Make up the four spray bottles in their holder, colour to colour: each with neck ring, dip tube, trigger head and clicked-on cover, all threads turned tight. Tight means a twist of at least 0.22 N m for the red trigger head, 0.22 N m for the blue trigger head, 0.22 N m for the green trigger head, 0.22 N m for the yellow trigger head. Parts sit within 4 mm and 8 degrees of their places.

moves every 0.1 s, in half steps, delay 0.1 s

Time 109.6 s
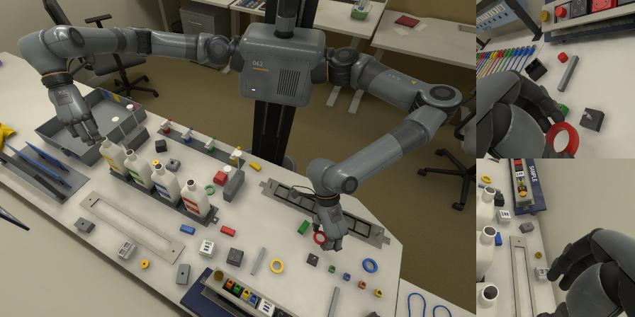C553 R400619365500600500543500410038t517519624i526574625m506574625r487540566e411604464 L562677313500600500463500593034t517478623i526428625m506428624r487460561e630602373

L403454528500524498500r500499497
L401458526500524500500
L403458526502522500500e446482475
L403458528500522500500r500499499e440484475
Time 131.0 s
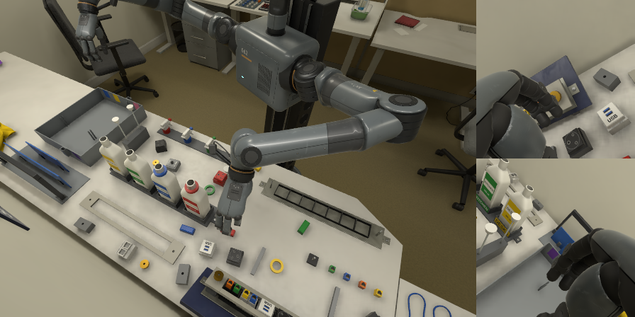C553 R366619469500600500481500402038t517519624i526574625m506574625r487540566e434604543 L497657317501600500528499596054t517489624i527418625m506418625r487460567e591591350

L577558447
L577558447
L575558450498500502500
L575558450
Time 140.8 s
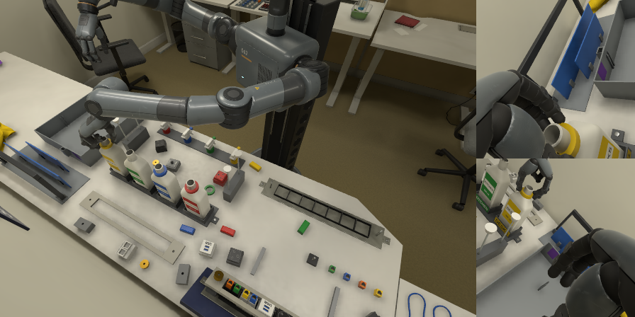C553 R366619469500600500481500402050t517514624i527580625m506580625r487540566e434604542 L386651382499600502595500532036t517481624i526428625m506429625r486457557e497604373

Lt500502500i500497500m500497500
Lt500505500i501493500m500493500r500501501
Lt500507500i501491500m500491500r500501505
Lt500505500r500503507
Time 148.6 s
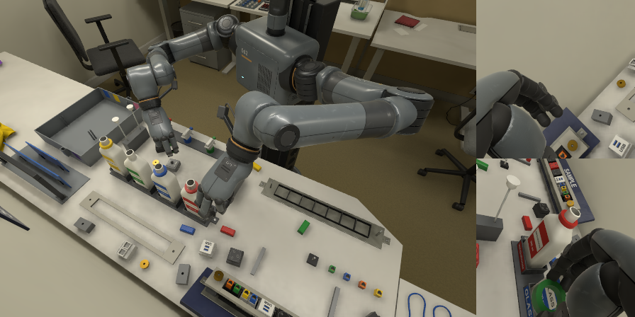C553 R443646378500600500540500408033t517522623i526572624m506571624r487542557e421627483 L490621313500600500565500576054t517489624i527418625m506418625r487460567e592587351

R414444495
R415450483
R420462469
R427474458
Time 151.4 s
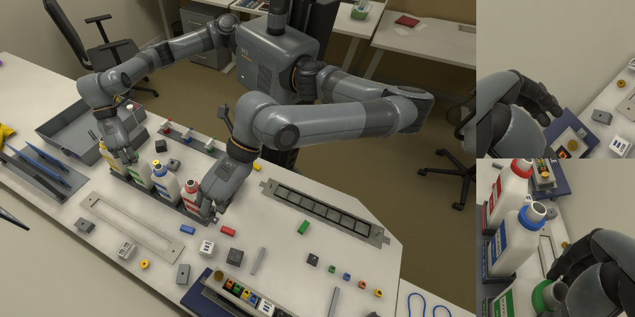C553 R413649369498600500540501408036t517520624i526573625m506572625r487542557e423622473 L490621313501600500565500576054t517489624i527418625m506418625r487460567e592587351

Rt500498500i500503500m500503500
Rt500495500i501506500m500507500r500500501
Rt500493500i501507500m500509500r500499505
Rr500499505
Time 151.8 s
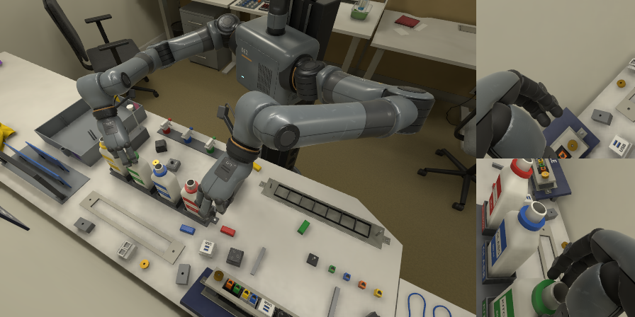C553 R413649369498600500540501408044t517516624i526578625m506577625r487542558e423622473 L490621313501600500565500576054t517489624i527418625m506418625r487460567e592587351

Rr500499506
Rr500499505
Rt500499500i500501500
Rr500500502
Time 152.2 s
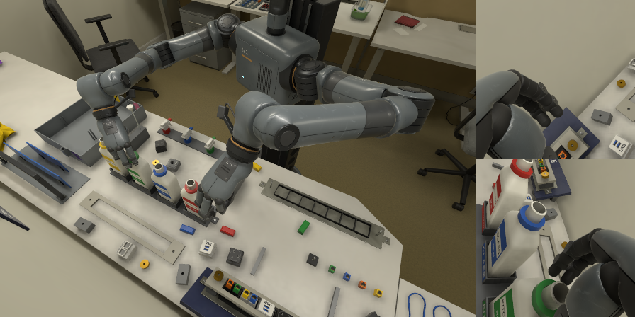C553 R413649369498600500540501408053t517512624i527581625m506582625r487540565e423622473 L490621313501600500565500576054t517489624i527418625m506418625r487460567e592587351

hold
R500496500
R500478500
R500454504
R493434524500504500500
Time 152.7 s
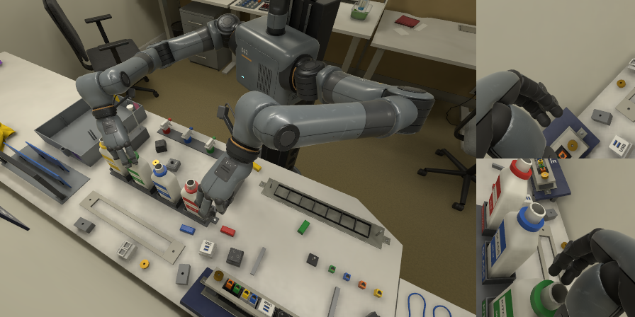C553 R413648369498600501540501408054t517512624i527582625m506582625r487540567e423621473 L490621313501600500565500576054t517489624i527418625m506418625r487460567e592587351

R485424549500508500500
R476428569500510500500
R471444584500512498500e482482573
R467468594500512498500
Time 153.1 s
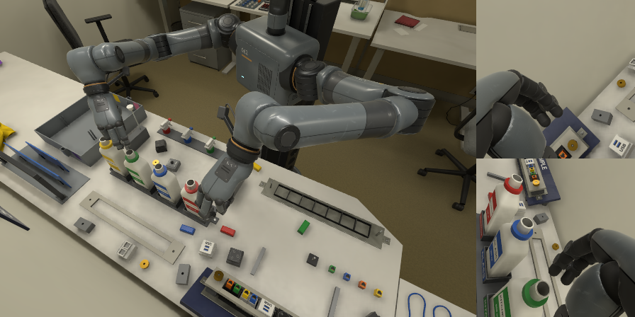C553 R410633378498600500535501406054t517512624i527582625m506582625r487540567e420616480 L490621313500600500565500576054t517489624i527418625m506418625r487460567e592587351

R468490600500510498500
R466512602500510498500
R466526600502512498500
R468534598502512498500
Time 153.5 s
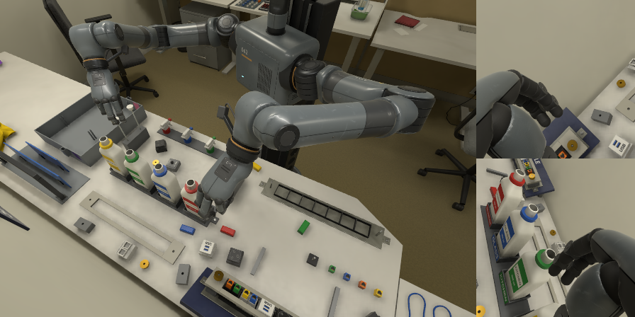C553 R403629399499600500527500404054t517512624i527582625m506582625r487540567e418617500 L490621313500600500565500576054t517489624i527418625m506418625r487460567e592587351

R467536596500510498500
R469536596500510498500e523500593
R471534590500508500500e527490587
R476526571502506500500e524494563
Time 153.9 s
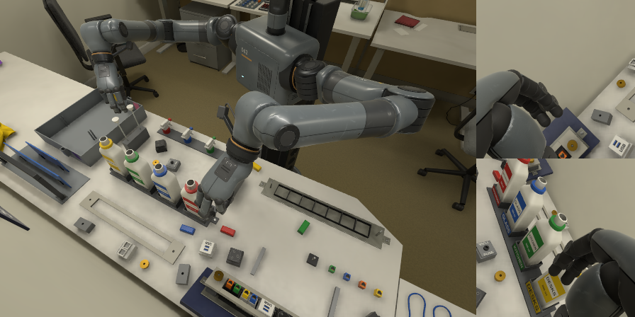C553 R396637420500600499519500402054t517512624i527582625m506582625r487540567e422619520 L490621313500600500565500576054t517489624i527418625m506418625r487460567e592587351

R485518549502506498500e516498537
R491510525e509498520
Re502496506
hold
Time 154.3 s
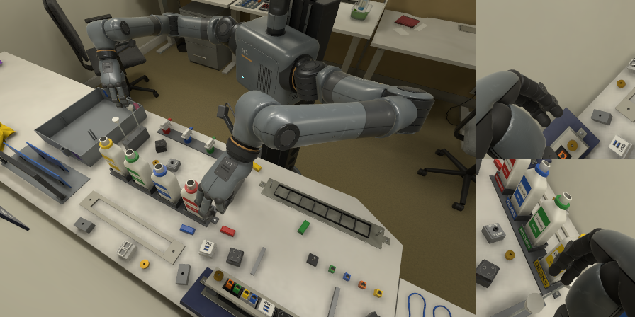C553 R392641432500600500515500401054t517512624i527582625m506582625r487540567e426618530 L490621313500600500565500576054t517489624i527418625m506418625r487460567e592587351

hold
R506518498t500503500i500497500m500497500
R510538497t500505500i500495500m500495500
R508546498m500495500
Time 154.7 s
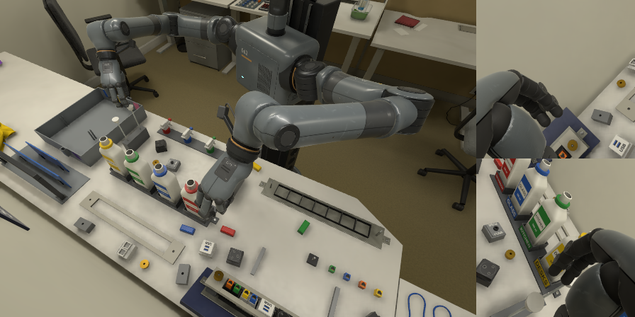C553 R392643432500600500515500401053t517512624i527581625m506582625r487540567e426618531 L490621313500600500565500576054t517489624i527418625m506418625r487460567e592587351

R504540500t500504500i500495500m500495500
R502524500t500504500i500496500m500496500
R500508500t500501500i500499500m500499500
Rt500505499i500498499m500497499r500500499
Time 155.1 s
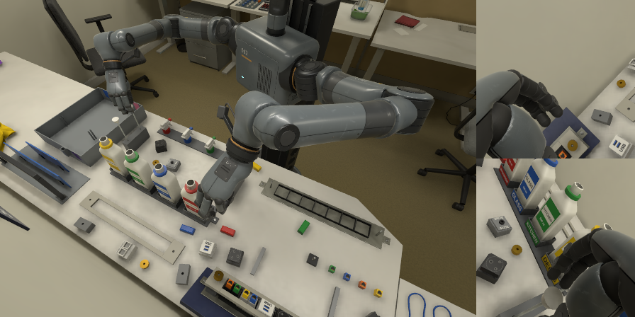C553 R394651431501600500515500401041t517517624i526575625m506575625r487540567e427621532 L490621313501600500565500576054t517489624i527418625m506418625r487460567e592587351

Rt500500499i500499500m500499500r500500501
Rt500504500i500497500m500497500r500500499
R500502500i500496500m500496500r500500501
R500506500t500504500i500496500m500495500
Rt500504500i500496500m500495500
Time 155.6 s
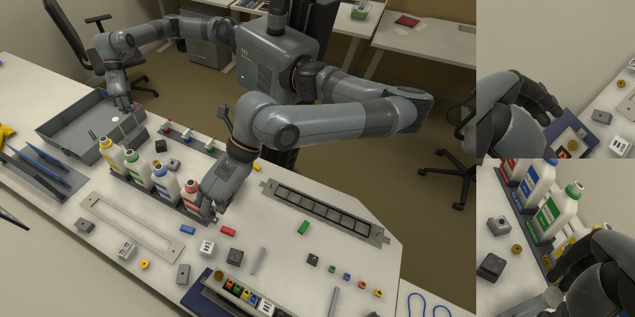C553 R393651431500600500515500401033t517522623i526571624m506571624r487540567e427621532 L490621313501600500565500576054t517489624i527418625m506418625r487460567e592587351

R500504500t500504500i500496500m500495500
Ri500496500m500495500
Rt500503500i500496500m500495500
Rt500504500i500496500m500495500
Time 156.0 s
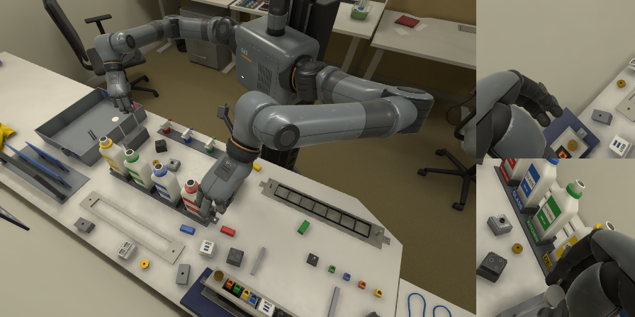C553 R393652431500600500515500401023t517526623i525566624m506565625r487540567e427621532 L490621313501600500565500576054t517489624i527418625m506418625r487460567e592587351

Ri500496500m500495500
Rt500504500i500496500m500495500
R500496500t500504500i500496500m500495500
R500478502t499500500i500499500m500499500
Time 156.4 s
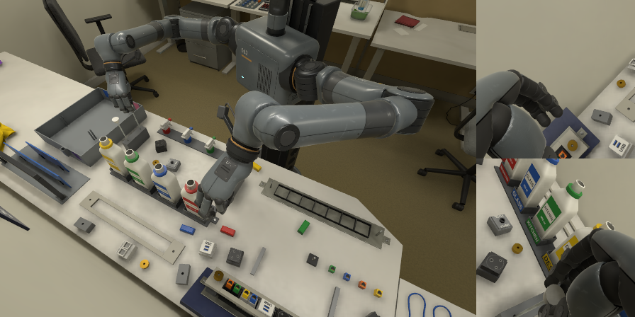C553 R393652431500600500515500401015t517529624i525562625m506559625r487540567e427621532 L490621313501600500565500576054t517489624i527418625m506418625r487460567e592587351

R500454500t500504499m500499499r500500499
R500426498t501507498i500498499m500498498r500500497
R500404496
R499394490498500500500t501507499i500496499m500496499r500500497
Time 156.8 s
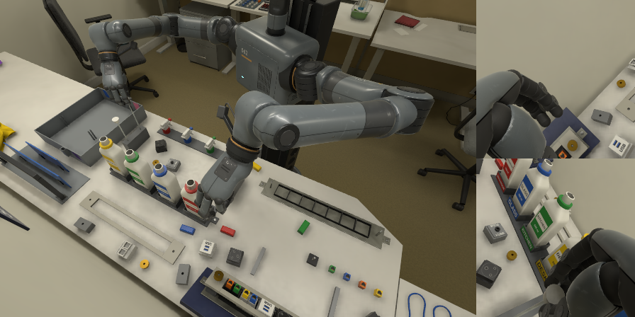C553 R393640431500600500515500401014t517530623i525562625m506559624r487540565e426619531 L490621313501600500565500576054t517489624i527418625m506418625r487460567e592587351

R499394482r500500497
R496396472498500502500r500500497
R494400462498500502500r500500497e479464441 Le500500500
R493404454498500500500e480458429
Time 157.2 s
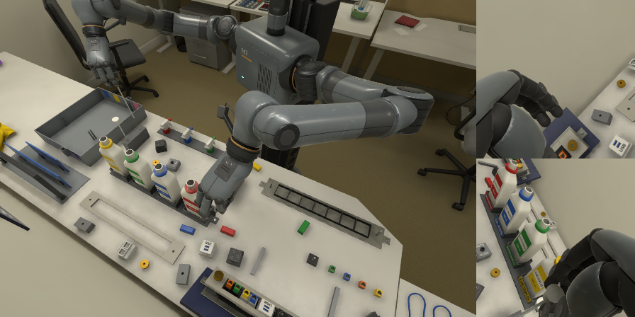C553 R393617426499600498515499401013t517531624i525562625m506558625r487540562e422612522 L490621313501600500565500576054t517489624i527418625m506418625r487460567e592587351

R493408446496500500500t500506498r500501498
R492420432496500502500
R489434420
R487458409498500502500r500501498
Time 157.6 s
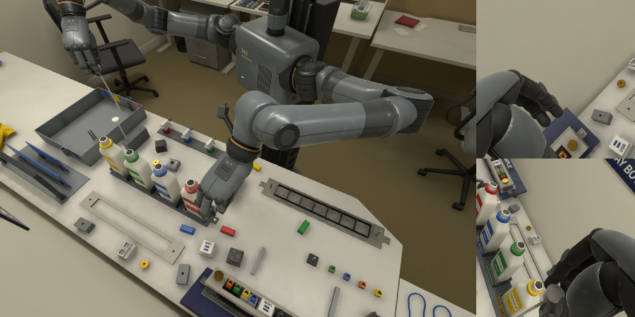C553 R391598413499600497515497401012t517531623i525561625m506558625r487541559e419604505 L490621313501600500565500576054t517489624i527418625m506418625r487460567e592587351

R486482399496500502500
R484504397496500502500
R484516405496500502500
R488520427
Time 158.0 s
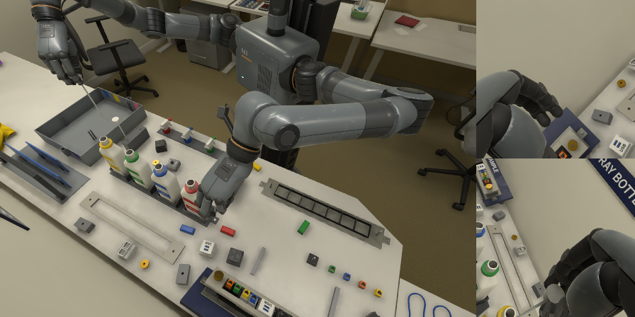C553 R388595392499600495515495401012t517531623i525561625m506558625r487542558e420597483 L490621313501600500565500576054t517489624i527418625m506418625r487460567e592587351

R491520450
R495512476
R498504494
R500500500498500502500
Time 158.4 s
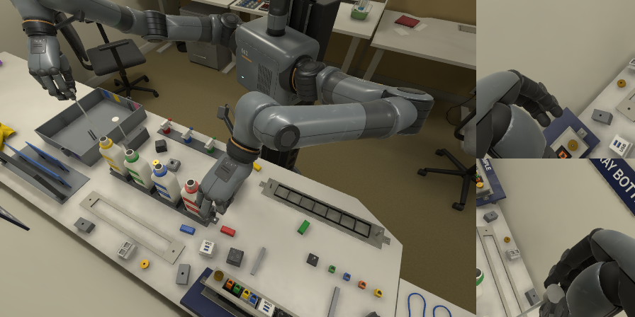C553 R386598382499600494515495401012t517531623i525561625m506558625r487542558e424595472 L490621313501600500565500576054t517489624i527418625m506418625r487460567e592587351

hold
hold
R498500500500500498500
R498498500500500496500
